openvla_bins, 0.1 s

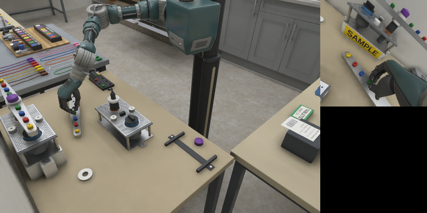R -369 11 1010, 2 79 61, -76 40 -50, 5, tips 15 38 124, 24 59 125, 7 57 125, -10 40 62, -21 39 56. Base. Camera 1458, -1 -80 -60

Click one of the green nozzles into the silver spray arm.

128 128 128 128 128 128 0 128 128 128 128 128 128 128 128 128 128 129 127 128 128 128 128 128 128
